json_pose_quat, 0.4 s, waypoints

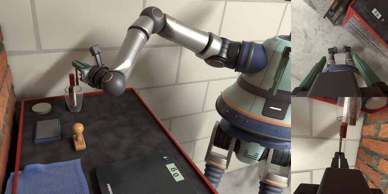R 348 -665 188, -47 -88 -6, 88 -47 -1, 4. L 348 -19 240, 0 0 -100, 0 -100 0, 80. Camera 955 -184 473, -83 -30 -47, -38 92 7
{"right": {"position": [0.348, -0.665, 0.188], "rotation": [0.351, 0.623, 0.379, -0.587], "gripper": 0.004}, "left": {"position": [0.348, -0.019, 0.240], "rotation": [0.000, 1.000, 0.000, 0.001], "gripper": 0.080}}

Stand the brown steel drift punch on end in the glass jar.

{"right": {"position": [0.348, -0.667, 0.159], "rotation": [0.351, 0.624, 0.381, -0.585], "gripper": 0.000}, "left": {"position": [0.347, -0.019, 0.240]}}
